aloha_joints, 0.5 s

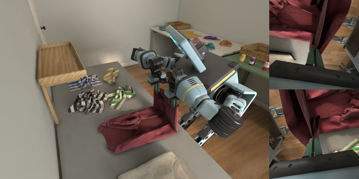R joints 139 28 -79 116 120 -101 2, 365 -87 1003, -15 -1 -99, 99 0 -15, 4. L joints 140 32 -79 118 121 -101 1, 361 102 1010, -15 0 -99, -99 0 15, 4. Torso joints 321. Base. Camera 879 668 1611, -34 -75 -56, -91 41 0
[2.445, 0.554, -1.376, 2.054, 2.119, -1.754, 0.019, 0.04, 2.425, 0.497, -1.380, 2.023, 2.091, -1.756, 0.033, 0.04, 0.321, 0.000, 0.000, 0.000]

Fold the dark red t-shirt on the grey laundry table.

[2.448, 0.554, -1.374, 2.061, 2.123, -1.753, 0.025, 0.05, 2.428, 0.497, -1.378, 2.029, 2.094, -1.754, 0.040, 0.05, 0.321, 0.116, 0.000, -0.002]
